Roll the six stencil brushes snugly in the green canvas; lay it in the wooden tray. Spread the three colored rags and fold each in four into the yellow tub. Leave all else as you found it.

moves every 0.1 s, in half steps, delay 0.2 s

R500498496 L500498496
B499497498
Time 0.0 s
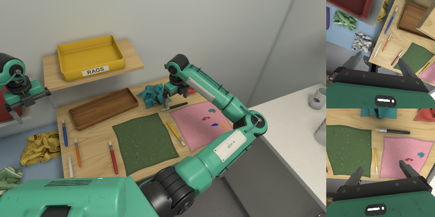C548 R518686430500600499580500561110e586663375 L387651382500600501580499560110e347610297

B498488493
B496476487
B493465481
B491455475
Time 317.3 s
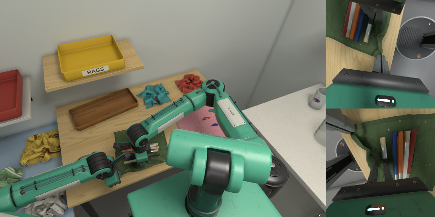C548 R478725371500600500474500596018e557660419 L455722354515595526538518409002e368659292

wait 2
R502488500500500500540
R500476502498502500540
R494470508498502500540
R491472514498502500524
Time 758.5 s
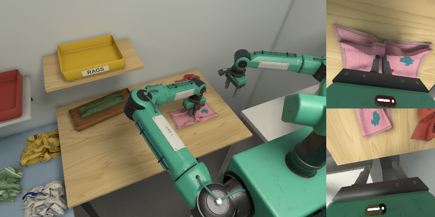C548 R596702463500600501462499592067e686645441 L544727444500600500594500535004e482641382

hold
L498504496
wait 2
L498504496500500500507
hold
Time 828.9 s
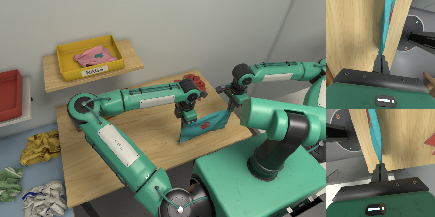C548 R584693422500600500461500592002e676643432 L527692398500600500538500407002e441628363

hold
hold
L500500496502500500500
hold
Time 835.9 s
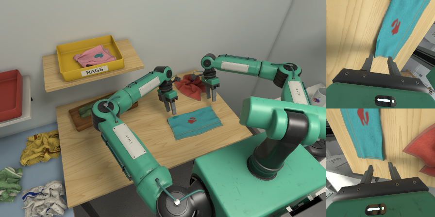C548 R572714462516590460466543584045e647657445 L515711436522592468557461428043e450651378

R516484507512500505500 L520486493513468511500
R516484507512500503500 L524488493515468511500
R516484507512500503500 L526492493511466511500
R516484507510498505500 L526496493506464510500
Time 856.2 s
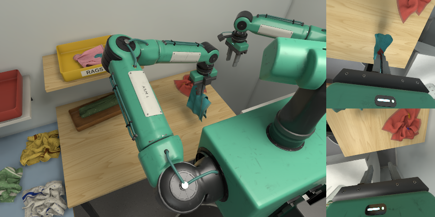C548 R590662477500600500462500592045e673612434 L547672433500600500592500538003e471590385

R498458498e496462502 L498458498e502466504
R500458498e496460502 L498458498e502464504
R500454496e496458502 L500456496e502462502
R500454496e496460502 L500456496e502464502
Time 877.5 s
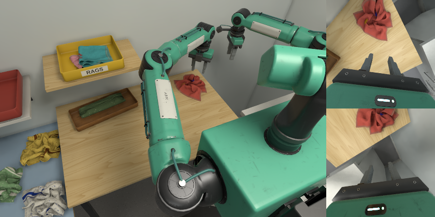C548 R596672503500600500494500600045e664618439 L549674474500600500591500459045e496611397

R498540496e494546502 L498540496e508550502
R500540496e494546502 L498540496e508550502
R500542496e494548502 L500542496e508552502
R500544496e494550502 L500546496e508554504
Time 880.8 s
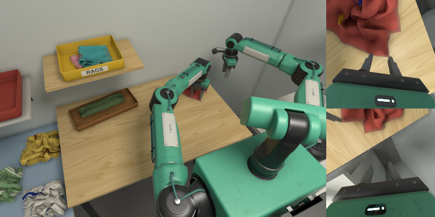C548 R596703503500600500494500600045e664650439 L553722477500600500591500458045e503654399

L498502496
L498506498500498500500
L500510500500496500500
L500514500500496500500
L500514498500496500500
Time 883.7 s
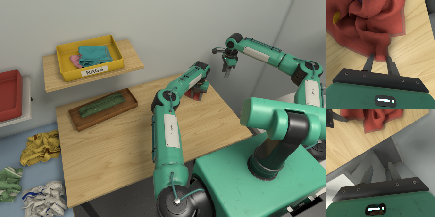C548 R596703503500600500494500600045e664650439 L553727478500600500593500463035e505657399

hold
L500504496500500500497
hold
L500502496500500498497
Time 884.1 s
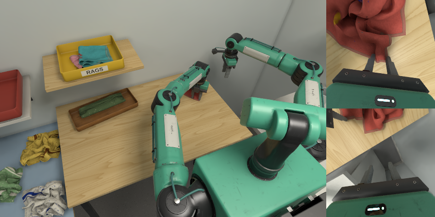C548 R596703503500600500494500600045e664650439 L553727478500600500593500463030e505657399

hold
L500502496500500500497
L500504496
L500504496500500500497
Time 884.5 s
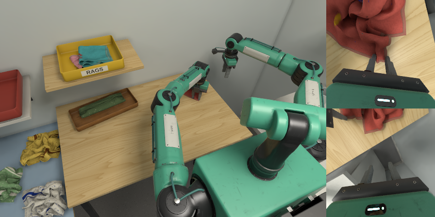C548 R596703503500600500494500600045e664650439 L553727478501600500593500464024e505657399

L500502496
L500502496500500498497
hold
L500504496500502500497
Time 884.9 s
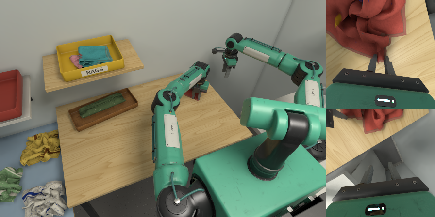C548 R596703503500600500494500600045e664650439 L553727478500600500593500464019e505657399

hold
L500502496500500500497
hold
L500504496500500500497
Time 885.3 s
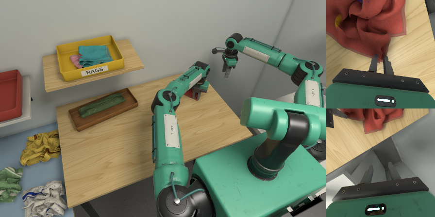C548 R596703503500600500494500600045e664650439 L553727478500600500593500463015e505657399

hold
L500502494500500498497
hold
L502502496500500500497
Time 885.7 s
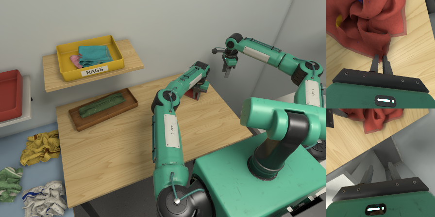C548 R596703503500600500494500600045e664650439 L553727478500600500593500463011e505657399

L502504496
L502502496500500500497
hold
hold
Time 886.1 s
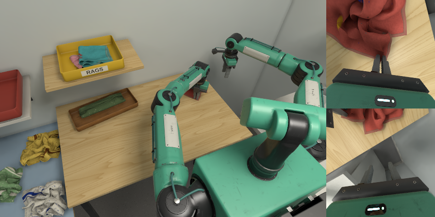C548 R596703503500600500494500600045e664650439 L553727478500600500593500463002e505657399

L500504496
hold
L502502496500500498507
hold
hold
L500502494
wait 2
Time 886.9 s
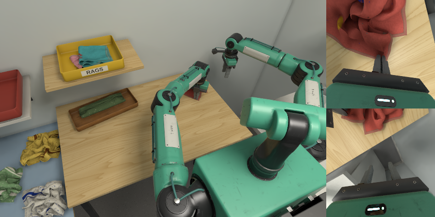C548 R596703503500600500494500600045e664650439 L553727478501600500593499463002e505657399

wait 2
R490504496 L498494494500504500490
R480510495502500500500 L494482492498510500500
R470516493 L487470489498514502500
R461516490 L481464487500516502500
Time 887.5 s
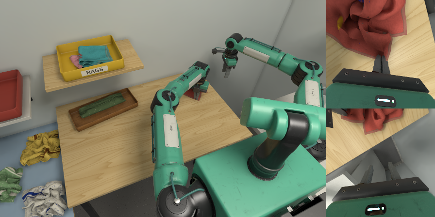C548 R595703503500600500494500600045e664650439 L553727478501600500593500462002e504657399

R457516488 L477466485500520500500
R455514486 L475472483500524500500
R453510484e465500512 L473476483500526500500
R453508484 L469480482500528500500
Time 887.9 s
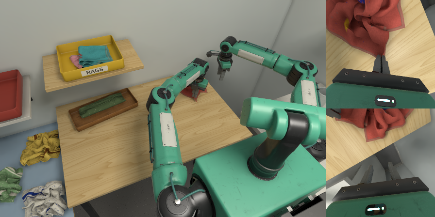C548 R588707502500600500494500600045e659652441 L550721476500600500587500451002e499653398

R455508484 L465482480498530500500e468488492
R455510484 L463482478498530500500e466488492
R459512484 L463484478500528500500e461490490
R463514486 L461488478500528498500e462498492
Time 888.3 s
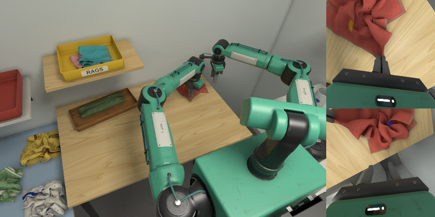C548 R578710499500600500494500600045e653652443 L543717473499600500575500434002e491649396

R469520488 L463492480500528500500e465498490
R475524489 L467494484500524500500
R484522491 L475496487500518500500
R490516495 L484496491500514500500
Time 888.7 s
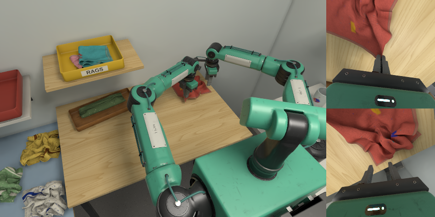C548 R570714497500600500494500600045e648653444 L535714469500600500559500420002e481647394

R496508496 L492498494
hold
hold
hold
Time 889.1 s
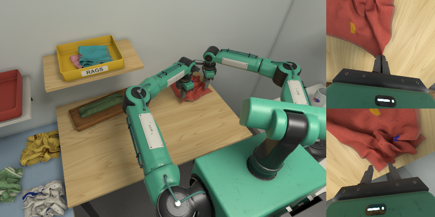C548 R568718496500600500494500600045e646655445 L532714467500600500551500414002e477646392

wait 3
R498496498
hold
R498498496
hold
hold
R504498498500490500500
R510500500500482500500
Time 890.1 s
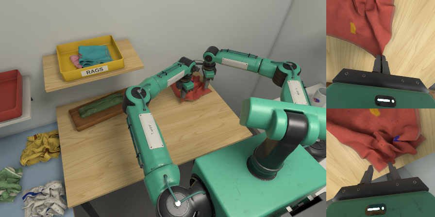C548 R567718496500600500494500600045e646656445 L532714467500600500551500414002e477646392

R514502499500474500500
R516506499500468500500
R516510499500466498500
R512512499500466498500
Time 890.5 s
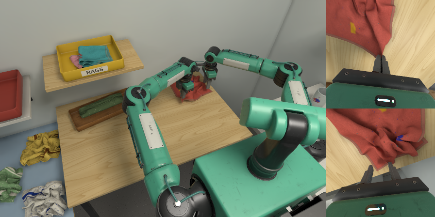C548 R570719496500600500479500598045e647656444 L532714467500600500551500414002e477646392

R508514498500468500500e500506500
R506518498500472500500e498504500
R504520498500478500500
R504522498500486500500
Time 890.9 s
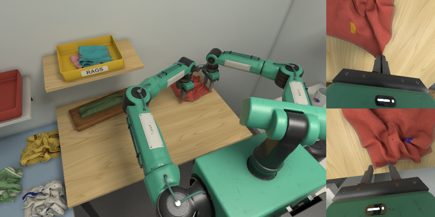C548 R572722496500600500456500590045e649658444 L532714467500600500551500414002e477646392

R502520498500492500500
R500514498500494500500
hold
R500500496
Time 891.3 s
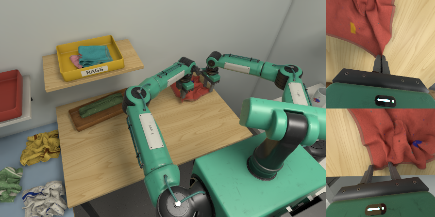C548 R573727496500600499447500585045e650659444 L532714467500600500551500414002e477647392

hold
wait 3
R498500498
R498502498
R500504498
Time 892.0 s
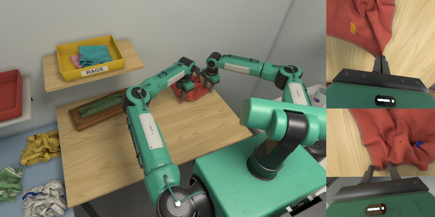C548 R573728496500600499446500584045e650660444 L532714467500600500551500414002e477647392

R500504496
hold
R500504498500500498500
hold
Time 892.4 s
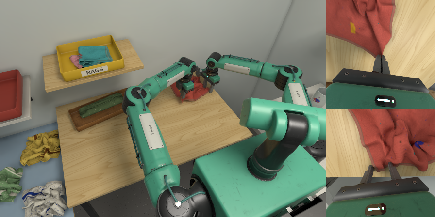C548 R573728496500600500446500584045e650660444 L532714467500600500551500414002e477647392

hold
R500504496500500500497
hold
R500502496502500500497
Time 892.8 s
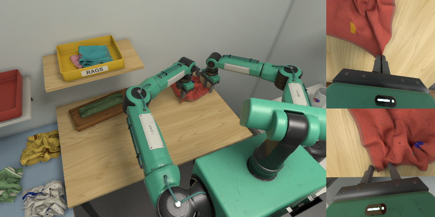C548 R573728496500600500446500584044e649660444 L532714467500600500551500414002e477647392

hold
R500504496500500500497
hold
R500502496500500500497
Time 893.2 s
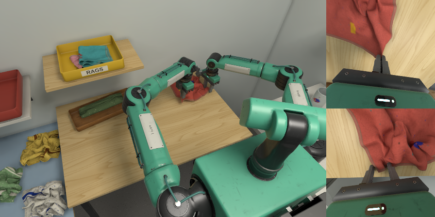C548 R573728497499600502446498584037e650660444 L532714467500600500551500414002e477647392

hold
R502504496498498498497
hold
R500504496500500498497
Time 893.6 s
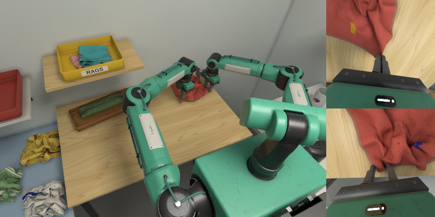C548 R573728497499600502446498584031e651660444 L532714467500600500551500414002e477647392

hold
R500504496500500500497
hold
R500504496498500500497
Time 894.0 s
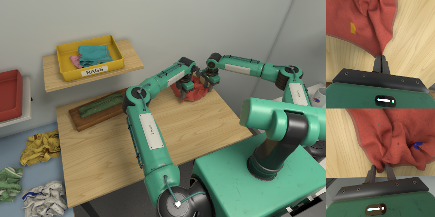C548 R573728496499600502446498584026e650660444 L532714467500600500551500414002e477647392

hold
R500504496500500498497
hold
R500504496500500498497
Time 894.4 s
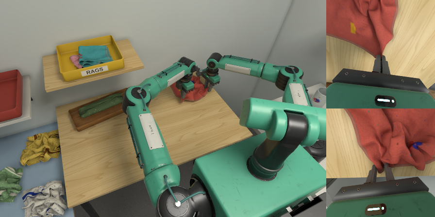C548 R573728497498600502446498584021e651660444 L532714467500600500551500414002e477647392

hold
R502504496498500500497
hold
R500504496500500498497
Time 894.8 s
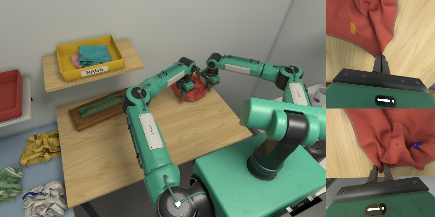C548 R573728496499600502446498584015e650660444 L532714467500600500551500414002e477647392

hold
R500504496500498498497
hold
R500504498498500500497
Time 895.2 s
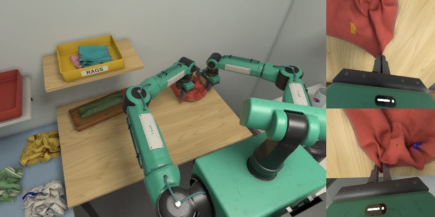C548 R573728496499600502446498584011e651660444 L532714467500600500551500414002e477647392

hold
R500504496500500500497
hold
hold
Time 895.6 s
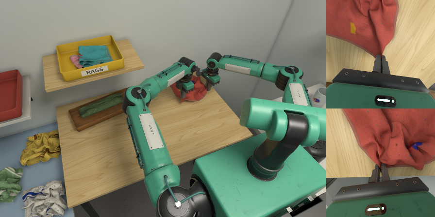C548 R573728496499600501446498584003e650660444 L532714467500600500551500414002e477647392

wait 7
R500492494 L496488494500502500500
R499476488498502498500 L489476489500504500500
R499458482498504498500 L485464485500506498500
R497444478498506498500 L483458483500506498500
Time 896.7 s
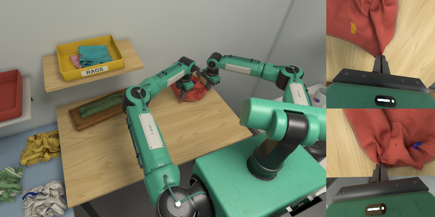C548 R573727496499600501446498584003e651660444 L531713467499600500550500414002e477646392

R497440478500506498500 L481456483500506500500e485474489
R497442478500506498500 L481454483500506500500
R497444478498506500500 L481454485500506500500
R495444478498506500500e498472498 L481456485500506500500
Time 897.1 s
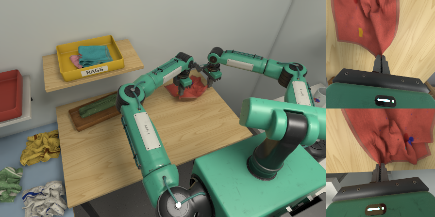C548 R573716492500600500450500586003e652656443 L528704464500600500546500411002e472641389

R493444476500504500500 L479456485500504500500
R491442474500504500500 L477456483500504500500
R491444474500504500500 L479454483500506500500
R491444476500506500500 L479454483500506500500
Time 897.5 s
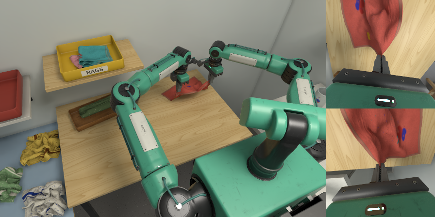C548 R572704488500600500453500588003e653650443 L524695461500600500543500410002e468636386

R489444477 L479456485500504500500e489478489
R489442477500504500500 L479456487500504500500e491478488
R489444479500504498500 L481454487500504500500e494482490
R489444481500504498500 L481454487e494484490
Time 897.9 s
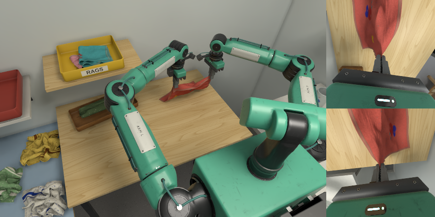C548 R570692483500600500456500590003e653645442 L519685458500600500540500408002e464632383

R487442483500504500500 L481454487500502500500e494484490
R489442483500504500500 L481454489e496484490
R489442483 L481452489e498484492
R489442485500502500500 L481454489e498486492
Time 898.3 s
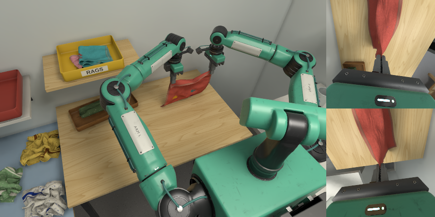C548 R568680480501600500459500591003e652639441 L515675456500600500538500407002e462627380

R489444487500504500500 L483456489e498484492
R489450487 L486460491e500488494
R491462488 L488468493e502492496
R496474492 L492478494e502494498
